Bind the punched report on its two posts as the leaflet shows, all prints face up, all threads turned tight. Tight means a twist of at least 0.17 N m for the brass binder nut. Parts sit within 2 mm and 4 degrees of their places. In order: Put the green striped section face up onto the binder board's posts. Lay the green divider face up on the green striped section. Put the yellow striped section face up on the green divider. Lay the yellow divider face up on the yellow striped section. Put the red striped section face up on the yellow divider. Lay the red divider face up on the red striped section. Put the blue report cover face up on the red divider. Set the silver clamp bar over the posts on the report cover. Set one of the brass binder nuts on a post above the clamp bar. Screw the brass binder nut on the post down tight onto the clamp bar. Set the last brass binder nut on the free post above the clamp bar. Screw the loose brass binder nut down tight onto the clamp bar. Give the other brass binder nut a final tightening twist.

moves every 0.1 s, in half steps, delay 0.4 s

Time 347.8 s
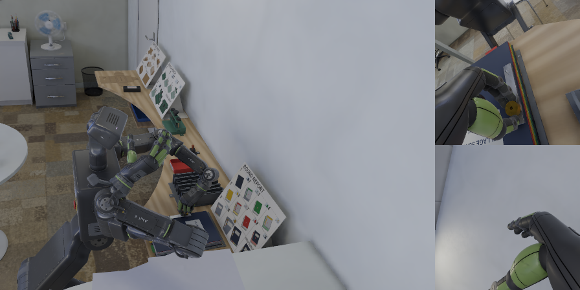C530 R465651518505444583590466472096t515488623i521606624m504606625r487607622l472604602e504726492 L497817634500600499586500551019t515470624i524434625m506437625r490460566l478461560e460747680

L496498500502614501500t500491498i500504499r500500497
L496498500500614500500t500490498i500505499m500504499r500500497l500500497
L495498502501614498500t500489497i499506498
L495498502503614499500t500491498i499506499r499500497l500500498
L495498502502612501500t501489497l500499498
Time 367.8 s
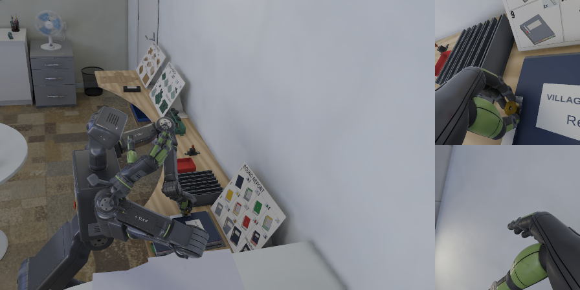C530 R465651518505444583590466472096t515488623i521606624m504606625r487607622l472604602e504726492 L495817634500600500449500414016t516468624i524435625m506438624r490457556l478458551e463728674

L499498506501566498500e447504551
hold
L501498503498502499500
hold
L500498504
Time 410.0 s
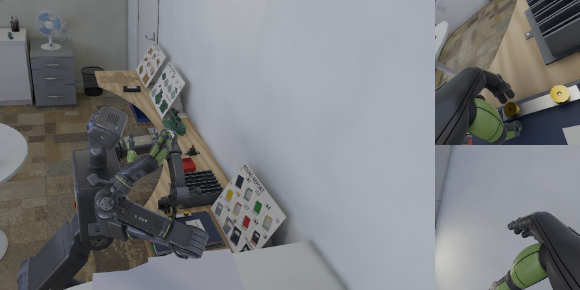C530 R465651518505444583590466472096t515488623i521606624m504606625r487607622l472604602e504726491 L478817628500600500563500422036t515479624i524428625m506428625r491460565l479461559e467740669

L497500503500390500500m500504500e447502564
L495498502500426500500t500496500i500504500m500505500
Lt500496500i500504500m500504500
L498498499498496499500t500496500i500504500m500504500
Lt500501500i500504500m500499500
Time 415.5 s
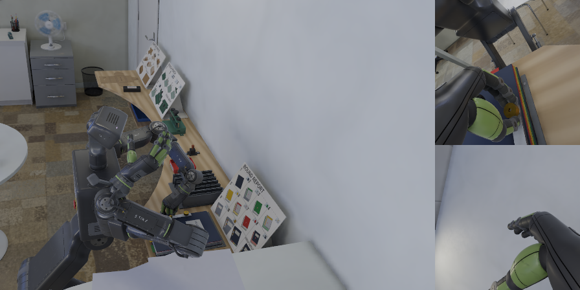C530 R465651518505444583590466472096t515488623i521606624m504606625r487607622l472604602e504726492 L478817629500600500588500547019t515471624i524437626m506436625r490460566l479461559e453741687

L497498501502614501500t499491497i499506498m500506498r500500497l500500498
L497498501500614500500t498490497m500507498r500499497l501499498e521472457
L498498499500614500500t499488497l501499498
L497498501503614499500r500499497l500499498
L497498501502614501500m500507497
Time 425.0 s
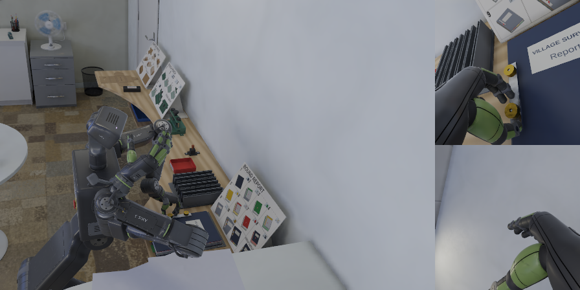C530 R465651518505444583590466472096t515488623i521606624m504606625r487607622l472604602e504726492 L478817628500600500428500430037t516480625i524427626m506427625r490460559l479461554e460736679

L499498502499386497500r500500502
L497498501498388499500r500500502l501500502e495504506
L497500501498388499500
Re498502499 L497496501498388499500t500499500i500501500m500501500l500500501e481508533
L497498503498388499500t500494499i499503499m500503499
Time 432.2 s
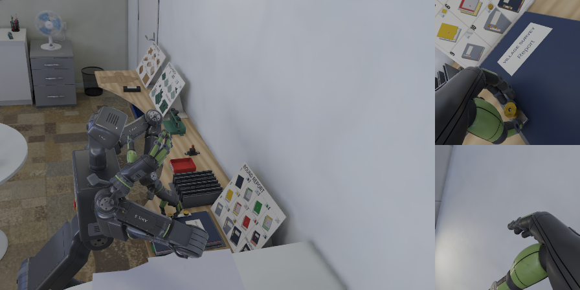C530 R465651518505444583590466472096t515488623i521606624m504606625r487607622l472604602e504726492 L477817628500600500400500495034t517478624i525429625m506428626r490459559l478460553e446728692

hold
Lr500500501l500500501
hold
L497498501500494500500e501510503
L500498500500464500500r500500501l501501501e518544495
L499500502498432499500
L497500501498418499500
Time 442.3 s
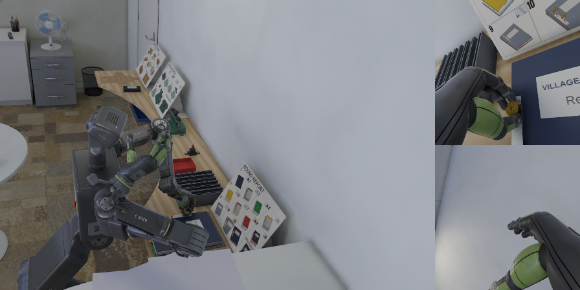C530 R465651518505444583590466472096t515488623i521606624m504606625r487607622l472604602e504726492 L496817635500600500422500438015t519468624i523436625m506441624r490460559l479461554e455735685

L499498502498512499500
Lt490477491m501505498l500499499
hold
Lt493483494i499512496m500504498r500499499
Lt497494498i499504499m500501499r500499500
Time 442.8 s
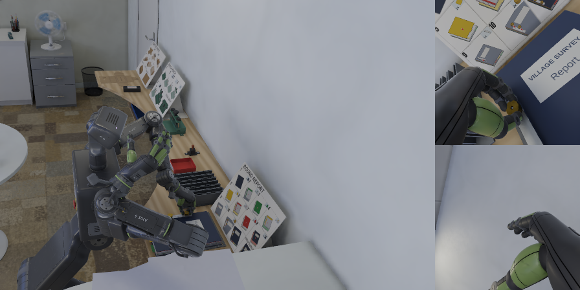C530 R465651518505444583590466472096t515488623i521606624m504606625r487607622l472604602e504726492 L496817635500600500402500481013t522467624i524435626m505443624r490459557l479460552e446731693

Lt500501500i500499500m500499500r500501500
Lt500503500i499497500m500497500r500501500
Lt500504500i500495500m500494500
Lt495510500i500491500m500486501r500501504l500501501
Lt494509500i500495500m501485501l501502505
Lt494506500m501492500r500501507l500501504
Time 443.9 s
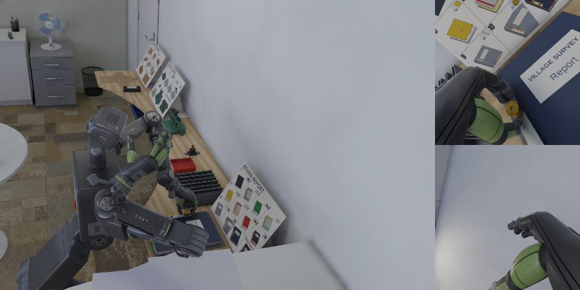C530 R465651518505444583590466472096t515488623i521606624m504606625r487607622l472604602e504726492 L496817635500600500402500482037t517479624i524427626m506427625r490460561l478460555e446731693

hold
L496498498500458500500l501500501
L497498497500416500500e563520447
L498498495500402500500l501501501
L500498496501406498500
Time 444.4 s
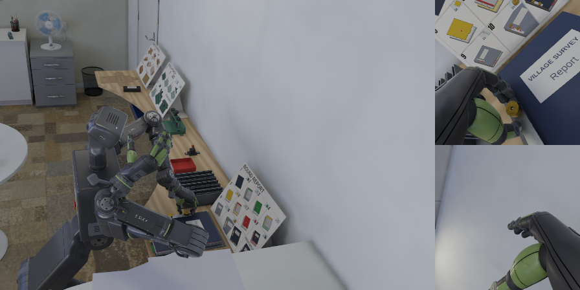C530 R465651518505444583590466472096t515488623i521606624m504606625r487607622l472604602e504726492 L496817635500600500402500482037t516479624i524427626m506427625r490460566l478460559e445731693

L496500498501442498500
L496498500500480500500
hold
hold
Lt499497500i500504499m500504500
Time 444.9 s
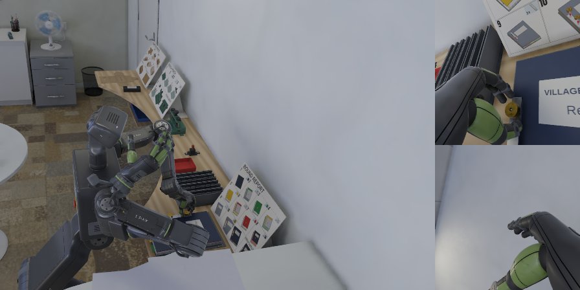C530 R465651518505444583590466472096t515488623i521606624m504606625r487607622l472604602e504726492 L496817635500600500438500421037t516479624i524427626m506427625r490460566l479461560e458736682

L498500499500502500500t500495499m500502500l500500499
Lt500496500i500506500m500504500
Lt500497500m500504500
Li500504500m500504500
Lt500497501i500506500m500504501
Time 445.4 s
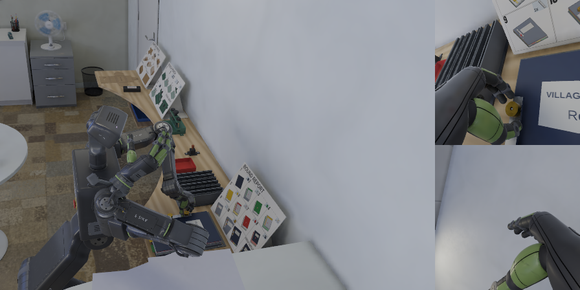C530 R465651518505444583590466472096t515488623i521606624m504606625r487607622l472604602e504726492 L496817635500600500441500419033t515477624i524429625m506429625r490460566l479461560e459737680

Lt500497500m500504500l500500501
Lt500496500i500500499m500505500
Lt500495500i500499500m500506500
Lt499500500i500502500m500501500
Lt501491498i499507499m500504498r500500499l500499498
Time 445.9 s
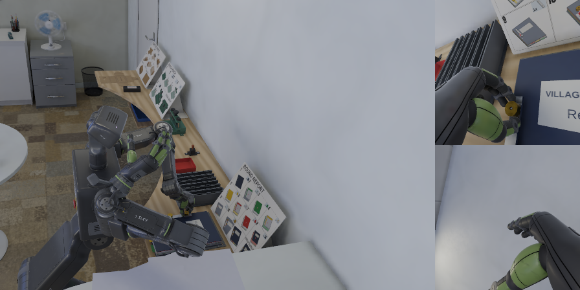C530 R465651518505444583590466472096t515488623i521606624m504606625r487607622l472604602e504726492 L496817635500600500441500419022t515473624i524435626m506435626r490460566l479461559e459737680

L497498501t501486495i499510497m499507496r500500497l501500497
Lt501484495m499508496l501499497
L497498501500504500500t502484494i498510497m500508496r500500497l501499497
L497498501500522500500t502483495i498510497m500508497r500500497
L497498501500540500500r500500497l500500498
L499496502500548500500t502484495i498511497r500500497l500500498
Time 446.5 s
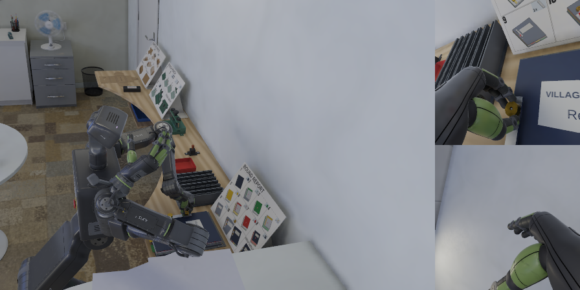C530 R465651518505444583590466472096t515488623i521606624m504606625r487607622l472604602e504726492 L496817635500600500441500419017t515470624i524437626m506438625r490460565l479461558e459737680

L499498502500548500500
L497498501501548498500t499481494i498513496m500507497r500499497l500499498
L499498502500550500500t497479492i498514495m500507497l500499498
L499498502500550500500t497477491i498516495m500507497l500499498
L497496501500546500500t496477491m500506497r500499499
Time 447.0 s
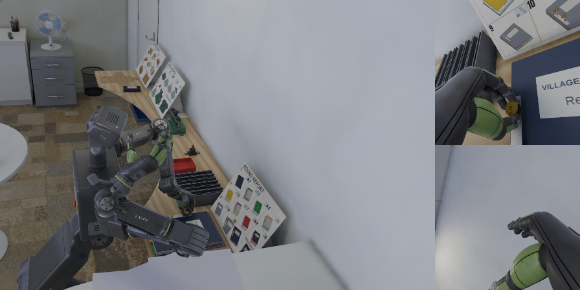C530 R465651518505444583590466472096t515488623i521606624m504606625r487607622l472604602e504726492 L496817635500600500422500437015t518469624i524436626m506440624r490460560l479460554e455735685

L498496499500530500500t495477491
Lt494478491i498518494r499499499
hold
Lt493478491m500505498r500499499
Lt496483494i499514495m500503498
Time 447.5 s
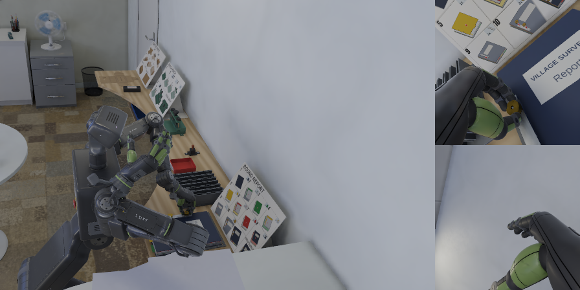C530 R465651518505444583590466472096t515488623i521606624m504606625r487607622l472604602e504726492 L496817636500600501403500477013t520468624i523435626m506443624r490459557l478459552e447731692

Lt498494499i500505499m500501500
Lt500501500i500499500m500499500r500501500
Lt500503500i500497500m500497500
Lt500505500i500495500m500495500
Lt497510500i500492499m500486500r500502503l500500503
Lt496508500i500495499m500485500r500501506l500501503
Lt496505500m500490501l501503504
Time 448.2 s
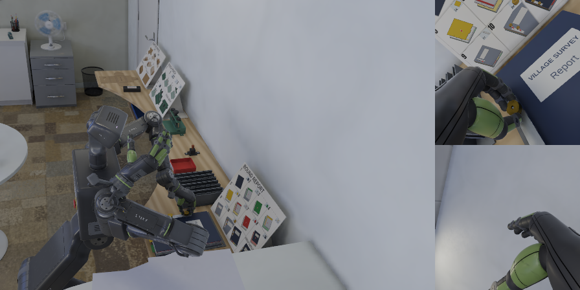C530 R465651518505444583590466472096t515488623i521606624m504606625r487607622l472604602e504726492 L496817636500600501402500482016t521469624i523434626m506442624r490458556l478459551e446731693

Lt497501500i501501500m500498501r500500503l501502504
Lr500500502l500500503
Lr500500502l500500503
Lr500500502
Lr500500502
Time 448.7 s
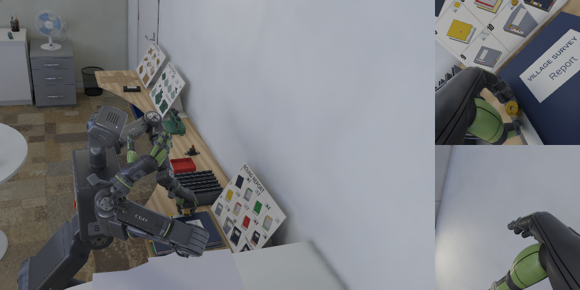C530 R465651518505444583590466472096t515488623i521606624m504606625r487607622l472604602e504726492 L496817635500600500402500482037t517479624i523427625m506426624r490460561l478460555e446731693

Lr500500502l500500501
hold
L497496501t500504500i500496500m500496500
L497476501
L495450502500498500500t500506500i500494500m500495500e486462502
L486426507500486500500t500508500i500492500m500493500e479446502
L478408510498474499500t500505500i500495500m500495500e476440500
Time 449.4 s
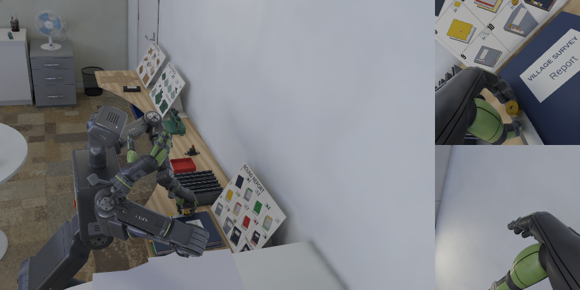C530 R465651518505444583590466472096t515488623i521606624m504606625r487607622l472604602e504726492 L496817635500600500402500482036t515479624i524428625m506427625r490460566l478461559e446731693

L472402514498464499500t500509500i500491500m500491500e475438497
L468406518500458500500t500505500i500496500m500496500
L467414520499456502500t500510500i500491500m500491500
L469420519499460502500t500505500i500496500m500496500
L476436515500468500500t500507500i500493500m500493500
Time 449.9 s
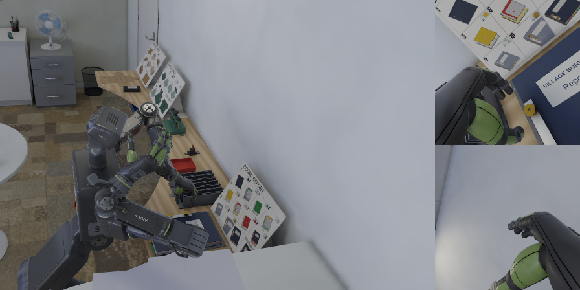C530 R465651518505444583590466472096t515488623i521606624m504606625r487607622l472604602e504726492 L493799637501600500405501469054t515488624i524418626m506418625r490460566l478461559e441720694

L483454510502478501500
L489476504502488501500
L497492503500496500500
hold
hold
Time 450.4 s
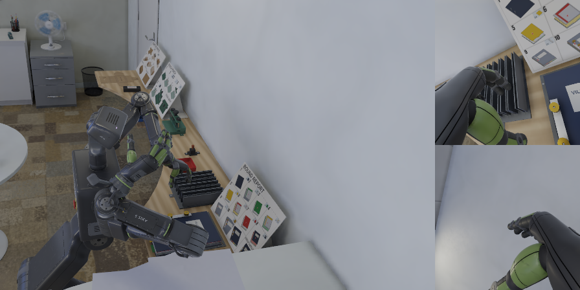C530 R465651518505444583590466472096t515488623i521606624m504606625r487607622l472604602e504726492 L486779642501600500422500438076t515499624i524408626m506408625r490460566l478461559e434707692

hold
hold
hold
hold
hold
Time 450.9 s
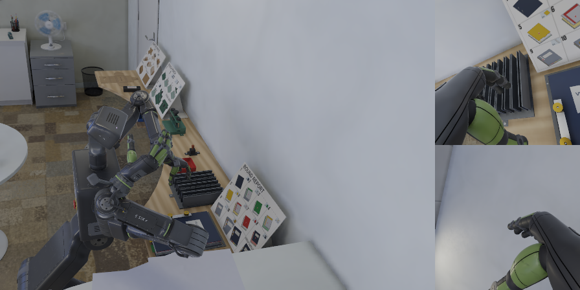C530 R465651518505444583590466472096t515488623i521606624m504606625r487607622l472604602e504726492 L485777642500600500424500435079t515501624i524406626m506406625r490460566l478461559e434706692

hold
hold
hold
hold
hold
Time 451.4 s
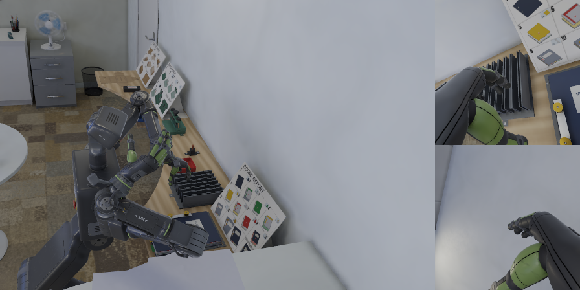C530 R465651518505444583590466472096t515488623i521606624m504606625r487607622l472604602e504726492 L485777642500600500424500435079t515501624i524406626m506406625r490460566l478461559e434706692

done
